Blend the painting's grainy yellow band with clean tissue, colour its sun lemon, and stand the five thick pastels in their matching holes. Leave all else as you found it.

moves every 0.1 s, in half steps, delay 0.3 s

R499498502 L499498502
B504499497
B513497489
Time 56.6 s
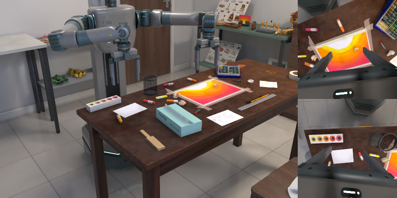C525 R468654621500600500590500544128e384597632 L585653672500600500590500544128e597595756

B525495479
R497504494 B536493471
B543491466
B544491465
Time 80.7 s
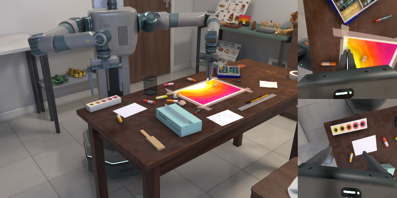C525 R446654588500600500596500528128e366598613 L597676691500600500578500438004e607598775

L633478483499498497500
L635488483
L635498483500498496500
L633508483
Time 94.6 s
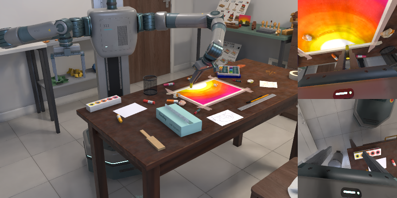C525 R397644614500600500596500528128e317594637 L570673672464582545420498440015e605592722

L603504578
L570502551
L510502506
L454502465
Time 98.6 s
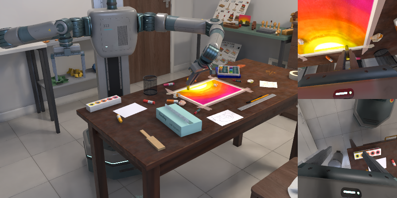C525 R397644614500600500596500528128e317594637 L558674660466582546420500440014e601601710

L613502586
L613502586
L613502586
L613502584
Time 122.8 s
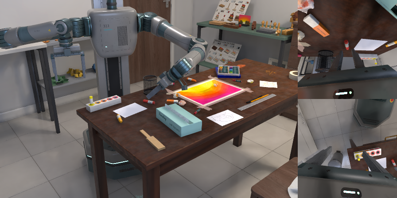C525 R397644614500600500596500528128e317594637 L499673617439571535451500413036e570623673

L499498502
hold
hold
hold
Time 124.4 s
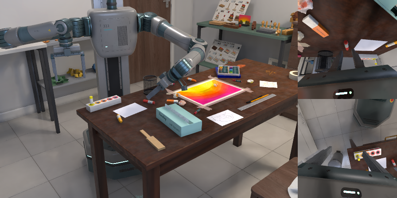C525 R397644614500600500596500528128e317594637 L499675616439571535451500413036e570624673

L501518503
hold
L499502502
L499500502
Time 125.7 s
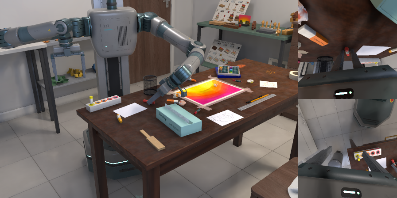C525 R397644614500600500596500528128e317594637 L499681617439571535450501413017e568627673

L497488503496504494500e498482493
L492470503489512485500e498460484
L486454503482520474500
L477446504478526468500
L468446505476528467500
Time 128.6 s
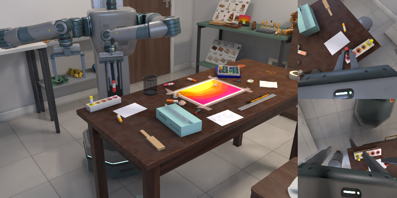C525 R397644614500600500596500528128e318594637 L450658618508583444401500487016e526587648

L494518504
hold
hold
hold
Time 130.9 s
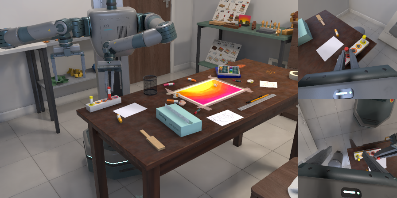C525 R397644614500600500596500528128e318594637 L445666618501571430400500499016e523594647

L501514503
L501514503
L501514503
L501514503
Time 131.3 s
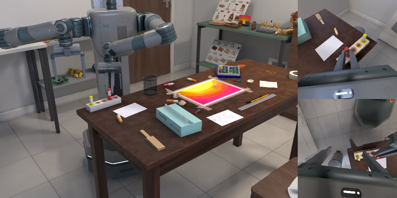C525 R397644614500600500596500528128e318594637 L445669618501571430400500499016e523596647

L501514503
L501514503
L499512502
hold
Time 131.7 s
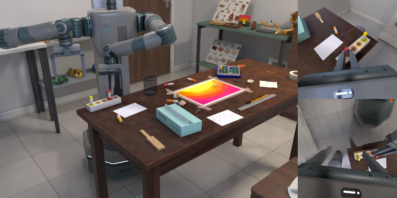C525 R397644614500600500596500528128e318594637 L445671618501571430400500499016e523597647

L502498501
hold
L502498501
hold
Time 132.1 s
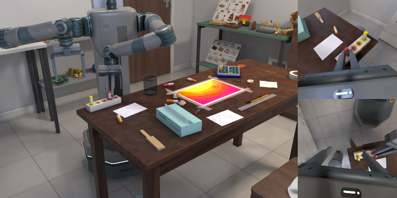C525 R397644614500600500596500528128e318594637 L445672618501570429400500499016e522598647

hold
hold
hold
R471498493 L501498503498500499510
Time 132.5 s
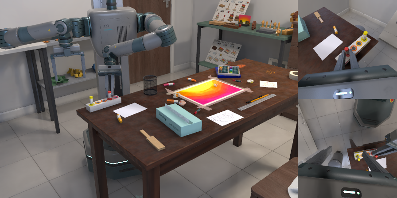C525 R397645614500600500596500528128e318594637 L445672618501571430400500499016e523598647

R439498485 L500496504498500499507
R416498478 L501482520
R409498476 L503464537502500501500
R414496478 L523440547513494501500
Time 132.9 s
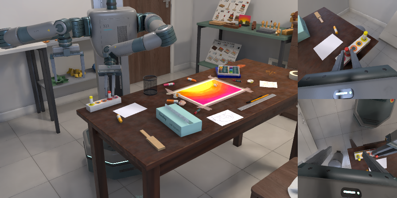C525 R394645613500600500596500528128e315594639 L445672618501571429400500499024e523598647

R422496481 L549428551527488502513
R434498483 L579430556538484502500
R446498485 L600442562544482504500
R465498491 L613456569545480505500
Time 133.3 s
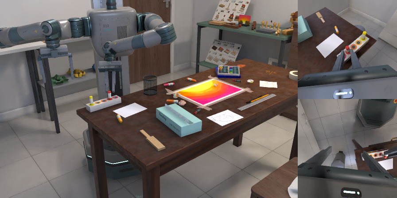C525 R380644609500600500596499528128e307595648 L448665624502575433400500497036e525593647

L618466573547480505500
L621474577547480507500
L622480577547480507500
L624486578546480509500
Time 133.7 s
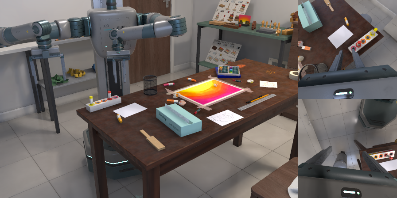C525 R373644607500600500596500528128e303595652 L464657634506588453401500487036e543585654

L624490578547480512500
L625492576547478512500
L623494575546478514500
L623498575546480514500
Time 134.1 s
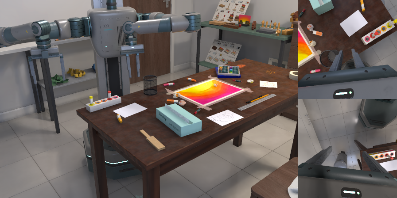C525 R372644607500600500596500528128e303595652 L483654645505597477403500476036e564584666

L622500577546480515500
L622502577543480517500
L622504577542480518500
L622508577542480518500
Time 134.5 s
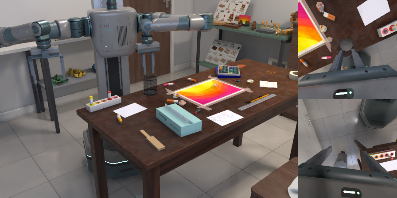C525 R372644607500600500596500528128e303595652 L503654657499600503406500465036e584588683

L621508575541480520500e572530631
L621512575541480520500e561528626
R499498502 L621514575541480522500e548528619
L619518576541480522500e540528612
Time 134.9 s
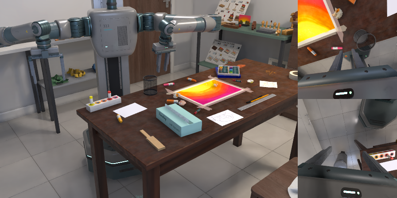C525 R373644607500600500596500528128e303596652 L525655670485595527411499453036e598594704

L619520574540480524500
L618526573537482525500
L615530570537482525500
L605534566534484524500
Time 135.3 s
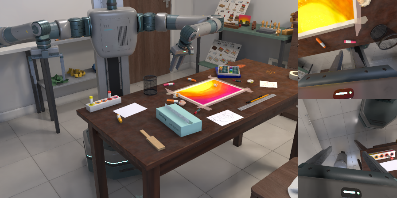C525 R372644607500600500596500528128e303596652 L542658680471586543417500445036e606598724

L593536559530484522500
L577540549524486520500
L561542541521488517500
L545544528518490514500e498520499
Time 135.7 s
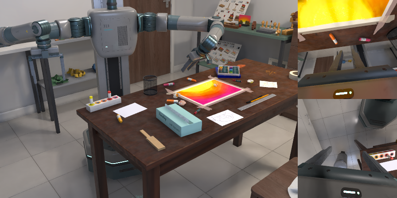C525 R373644607500600500596500528128e303596652 L559663691455571554423499437036e608603736

L529542520515494510500e497514490
L515530510510496508500e497512486
L506516507
hold
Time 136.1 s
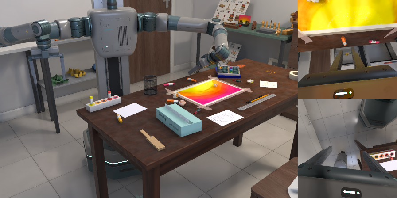C525 R373644607500600500596500528128e303595652 L567670696445560559427500432036e608606738

hold
hold
hold
hold
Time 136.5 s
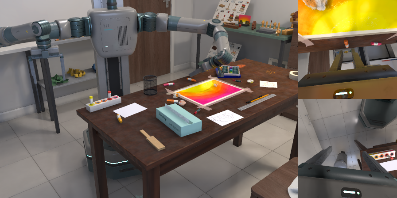C525 R373644607500600500596500528128e303595652 L568672696444557559427500431036e608607738

L497498501
R497500501
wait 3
R499498502 L498518499
L498536499501500498500
L500546500
L500542500
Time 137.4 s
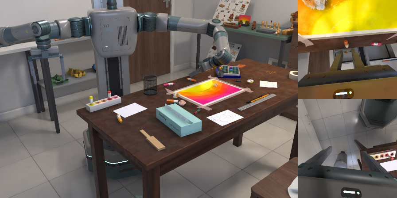C525 R372645607500600500596500528128e303596652 L568672696444557559427500431036e608607737

L500532500
L499520502
L499510502
L499504502
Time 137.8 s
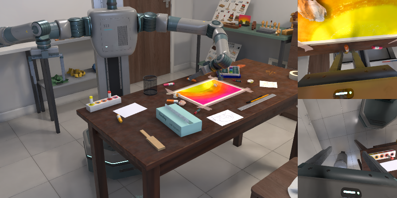C525 R372645607500600500596500528128e303596652 L568679696444557560427501431036e607610735

hold
L499500502500500500491
hold
hold
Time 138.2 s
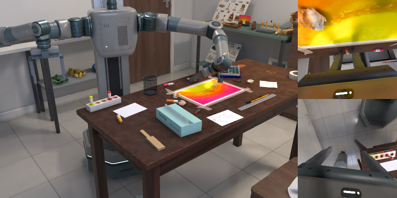C525 R372645607500600500596500528128e303596652 L568681696444558560427501431036e607611735

hold
L499498502500500500482
hold
hold
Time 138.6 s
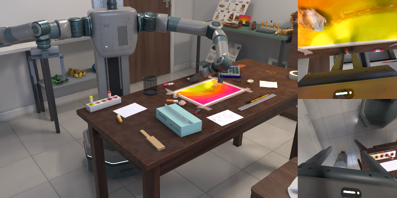C525 R372645607500600500596500528128e303596652 L568681696444557560427501431027e607611735

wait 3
L493464497491500495500
L484430492485502488500
L467398481479502481500
L449388472478504479500e506450513
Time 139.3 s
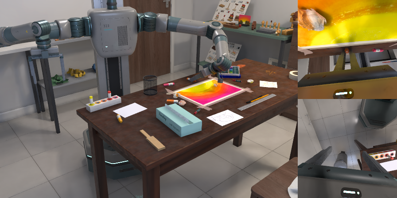C525 R372645607500600500596500528128e303596652 L568681696444557560427501431016e607610736

L432390461476502478500e502450490
L417400453476502478500
L408410445476502480500
L400418442476502480500
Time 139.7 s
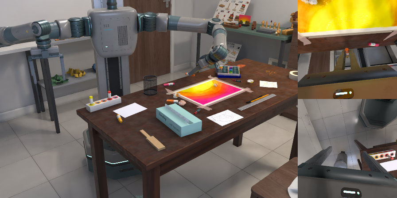C525 R372644607500600500596500528128e303595652 L563666693452569553426501432016e609603739

L393428437474502479500
L390436434474502479500e478458408
L387444433474502479500e468454393
L385448432474502479500e460448386
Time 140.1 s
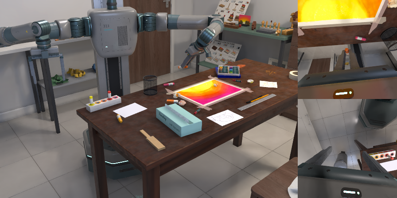C525 R372645607500600500596500528128e303596652 L548652684462581544425501433016e607597731

L381454431474502479500e451448378
L380458428472502478500e438446371
L380464428472504478500e428444369
L379470425472504478500e417442370
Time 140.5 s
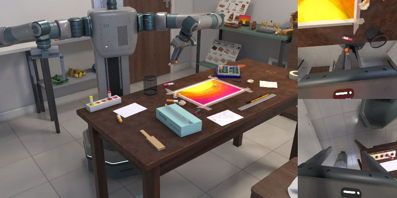C525 R372645607500600500596500528128e303596652 L530643672473591532425501434016e602589713

L379474425472504478500e406440372
L377478425472502478500e393442373
L376482427472502478500e383442380
L377488425471502480500e372448386
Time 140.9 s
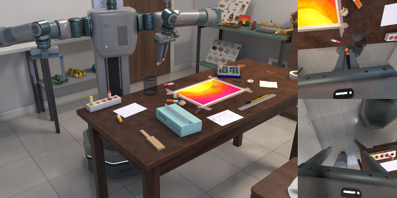C525 R372645607500600500596500528128e303596652 L509637659487598517423501436016e589579692

L377492425471502480500e363452394
L377498425471504480500e356456402
L377502425472504478500
L377508425472504478500
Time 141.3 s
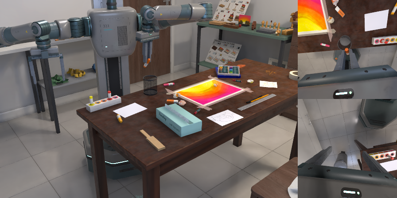C525 R372645606500600500596500528128e303596652 L489635646500600502422501437016e570570673

L379516423469502480500
L381522424469502480500
L382532427469504480500e336494447
L386540428471504480500e337504456
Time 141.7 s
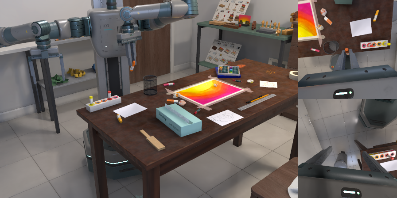C525 R372645606500600500596500528128e303595652 L469637634512598487422501438016e545564659

L391552432471504480500e340516464
L402562437471504480500e350528472
L419572448472504483500e367538479
L437576458476504484500
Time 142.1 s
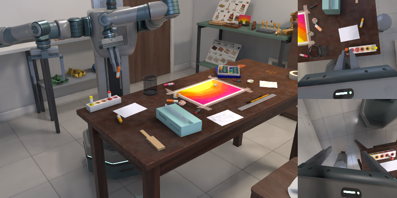C525 R372645607500600500596500528128e303595652 L453642623521594474421501439016e518564652

L458576471479502488500
L473570481483502489500
L485560490487502491500
L493548495490502494500
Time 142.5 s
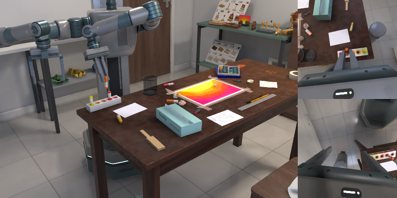C525 R372645606500600500596500528128e303596652 L440653615530587461420501440016e499570649

L498530499
L499516502496500499500
hold
hold
